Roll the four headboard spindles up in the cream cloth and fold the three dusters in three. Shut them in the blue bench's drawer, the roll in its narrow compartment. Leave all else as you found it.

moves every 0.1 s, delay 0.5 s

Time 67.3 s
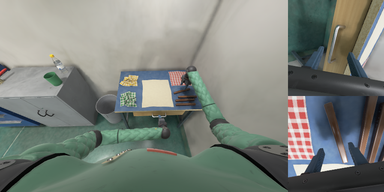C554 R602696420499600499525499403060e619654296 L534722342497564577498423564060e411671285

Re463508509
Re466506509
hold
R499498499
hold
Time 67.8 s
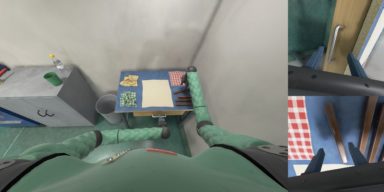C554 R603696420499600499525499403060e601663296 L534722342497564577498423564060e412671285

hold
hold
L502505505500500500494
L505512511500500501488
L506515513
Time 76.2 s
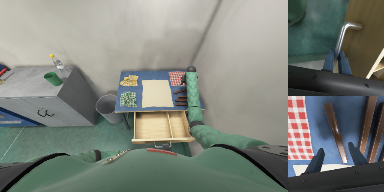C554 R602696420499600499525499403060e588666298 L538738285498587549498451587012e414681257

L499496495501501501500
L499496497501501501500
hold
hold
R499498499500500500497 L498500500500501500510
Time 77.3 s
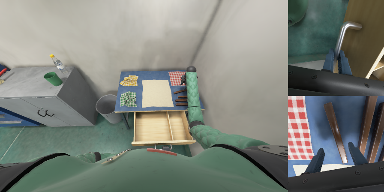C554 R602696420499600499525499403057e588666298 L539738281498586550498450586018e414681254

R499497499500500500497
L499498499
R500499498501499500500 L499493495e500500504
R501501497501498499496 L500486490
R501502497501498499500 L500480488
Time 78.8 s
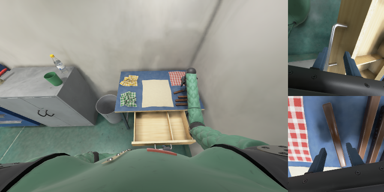C554 R603700420500600500529500404050e589667296 L536721278498588548500452588040e412681255

R500505499 L480483523496500500500
R499505499 L482485525495500500500
R499506499 L481485529495499500497
R499506499 L481486530495500500500
R500505499 L481487532495500500500
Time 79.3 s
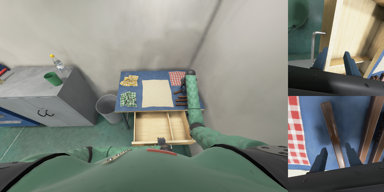C554 R604704419500600499530500405045e589667295 L525705289498590543500457590040e402677262

R499504499 L481489534495500500500
R499504499 L482490534496500500500
R499504499 L482491535496500499500
R500503499 L482493537495500499497e489488521
R499501499 L483495537495500500500
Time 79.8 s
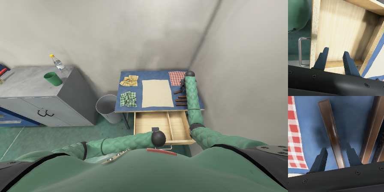C554 R604708419500600499530499405045e589668294 L515697303498594535500465594037e395673269

R499500499 L485496537495500500500
L486497536495499500500
L487499537494500500500
L487500538493500499500
L488500538493500499500
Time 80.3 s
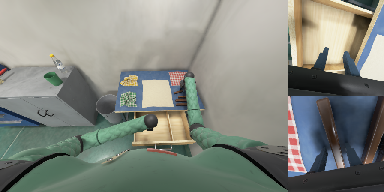C554 R604711419500600499530500405045e589668293 L507693320499596527500473596037e388668277

L488501540493500500500
L489502541494500500500
L490503542494500499500
L491503540494500499500
L494501525496500500500
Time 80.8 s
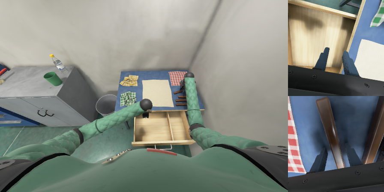C554 R604712418500600499530500405045e589668293 L499693342499599514500486599034e386663286

L497500508
hold
hold
hold
hold
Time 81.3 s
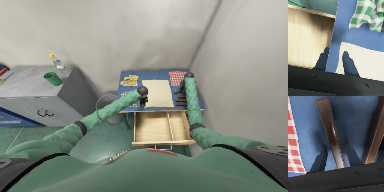C554 R604711418500600499530500405045e589668293 L494695365500600502500498600034e389658297

R499498499 L499498499
R499497498 L499498498
hold
hold
hold
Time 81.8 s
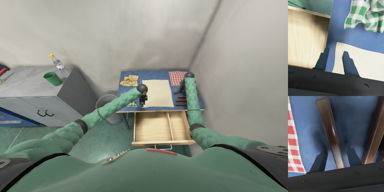C554 R604711418500600500530500405045e589668293 L494695367500600501500499600034e389657299

R499498499501500500494
hold
hold
R499498499500500500494
hold
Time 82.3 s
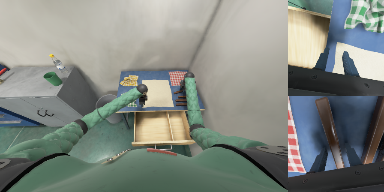C554 R604711418500600500530500405045e589668292 L494695367500600501500499600034e389657298

R499498499500500500494
hold
R500498499500500500494
hold
R499498499500500499494
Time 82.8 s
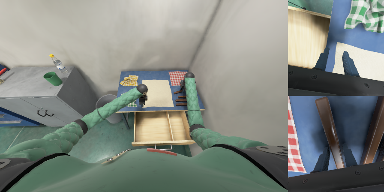C554 R604711418500600500530500405033e589668292 L494695367500600501500499600034e389657298

hold
R499498499
hold
hold
R502494496500502500500
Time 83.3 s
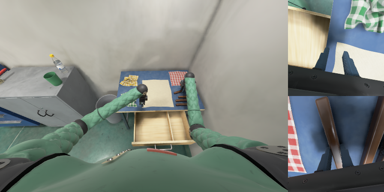C554 R604711418500600500530500405021e589668292 L494695367500600501500499600034e389657298

R505491493500504500500
R507492490500507500500
R509496488500509500500
R510498486500510500500e494503497
R511498486500510500500
R510499487500510499500
R510500489500510499500
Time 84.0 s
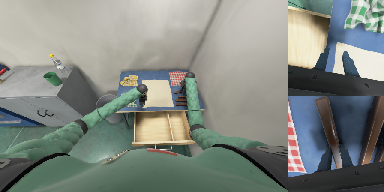C554 R605710416500600500527500404021e590669291 L494695367500600501500499600034e389657298

R507501492500507500500
R504503494
R501502496
hold
hold
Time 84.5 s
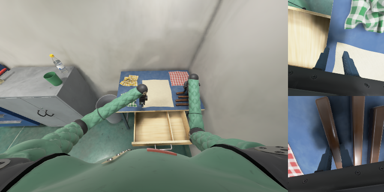C554 R611709410500600500510500400021e588671286 L494695367500600501500499600034e389657298

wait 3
R500498500500501500510
R500498500500501500507
R499497500
R499492499
R499486499
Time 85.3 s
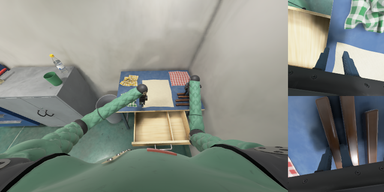C554 R613711408500600500503500400021e588672284 L494695367500600501500499600034e389657298

R499483499
R499484499500500500519
R500488495
R500493491500500500539
R500497488
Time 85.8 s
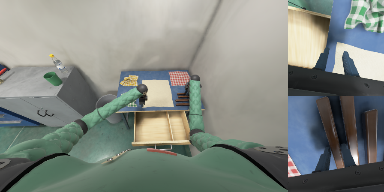C554 R613709408500600500503500400028e588672285 L494695367500600501500499600034e389657298

R499498489e497502497
R499501492e496501500
R499504497
R500507499
R499509499
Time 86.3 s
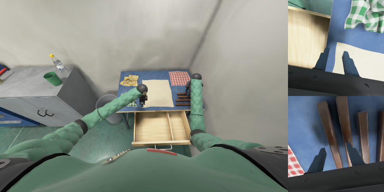C554 R613704406500600500503500400062e589672284 L494695367500600501500499600034e389657298

R499510499
R499510499
R499506499
hold
hold
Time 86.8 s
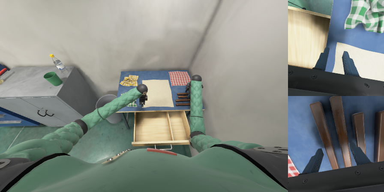C554 R613707403499600500503500400067e588673281 L494695367500600501500499600034e389657299

R499498499500500499494
hold
hold
R500498499501500500494
hold
R499498498500500500494
